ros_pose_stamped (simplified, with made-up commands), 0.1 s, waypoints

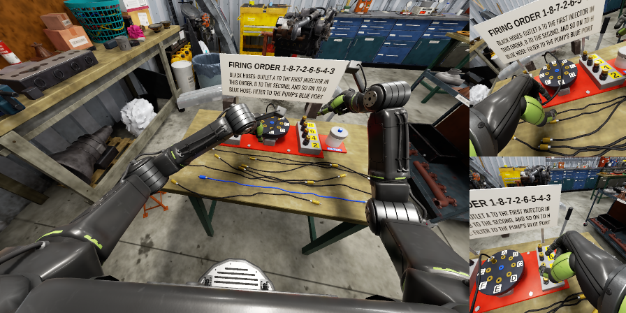R 637 -300 232, 38 46 -80, 80 -60 3, 14, tips 15 26 124, 15 68 125, 6 43 74, -10 41 66, -22 39 59. L 563 -74 156, 10 -36 -93, -99 -2 -10, 14, tips 15 -26 124, 15 -66 126, 6 -44 74, -10 -40 66, -22 -39 59. Base. Head 3 49. Camera 102 3 569, 65 4 -76, 6 -100 0
right_pose: {position: {x: 0.6370, y: -0.3002, z: 0.2316}, orientation: {x: -0.847, y: -0.429, z: -0.286, w: 0.126}}
right_gripper: {position: 0.0145}
right_thumb: {thumb_x: 0.0155, thumb_y: 0.0261, thumb_z: 0.1242}
right_index: {index_x: 0.0153, index_y: 0.0678, index_z: 0.1252}
right_middle: {middle_x: 0.0065, middle_y: 0.0434, middle_z: 0.0737}
right_ring: {ring_x: -0.0099, ring_y: 0.0405, ring_z: 0.0655}
right_little: {little_x: -0.0215, little_y: 0.0387, little_z: 0.0594}
left_pose: {position: {x: 0.5634, y: -0.0737, z: 0.1564}, orientation: {x: 0.695, y: -0.693, z: 0.166, w: 0.092}}
left_gripper: {position: 0.0141}
left_thumb: {thumb_x: 0.0153, thumb_y: -0.0258, thumb_z: 0.1241}
left_index: {index_x: 0.0153, index_y: -0.0659, index_z: 0.1257}
left_middle: {middle_x: 0.0062, middle_y: -0.0439, middle_z: 0.0737}
left_ring: {ring_x: -0.0099, ring_y: -0.0402, ring_z: 0.0659}
left_little: {little_x: -0.0217, little_y: -0.0389, little_z: 0.0593}
base: {forward: 0.0000, left: 0.0000, turn_left: 0.000}
head: {pan: 0.056, tilt: 0.861}

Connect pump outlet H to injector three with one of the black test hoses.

right_pose: {position: {x: 0.6375, y: -0.3000, z: 0.2312}, orientation: {x: -0.847, y: -0.429, z: -0.286, w: 0.126}}
right_gripper: {position: 0.0146}
right_thumb: {thumb_x: 0.0154, thumb_y: 0.0259, thumb_z: 0.1242}
right_index: {index_x: 0.0151, index_y: 0.0680, index_z: 0.1252}
right_middle: {middle_x: 0.0064, middle_y: 0.0435, middle_z: 0.0739}
right_ring: {ring_x: -0.0099, ring_y: 0.0405, ring_z: 0.0657}
right_little: {little_x: -0.0213, little_y: 0.0386, little_z: 0.0594}
left_pose: {position: {x: 0.5638, y: -0.0750, z: 0.1536}, orientation: {x: 0.695, y: -0.693, z: 0.167, w: 0.092}}
left_gripper: {position: 0.0066}
left_thumb: {thumb_x: 0.0153, thumb_y: -0.0306, thumb_z: 0.1241}
left_index: {index_x: 0.0163, index_y: -0.0578, index_z: 0.1258}
left_middle: {middle_x: 0.0061, middle_y: -0.0444, middle_z: 0.0734}
left_little: {little_x: -0.0215, little_y: -0.0389, little_z: 0.0594}
base: {forward: 0.0002, left: 0.0004, turn_left: 0.001}
head: {pan: 0.053, tilt: 0.861}
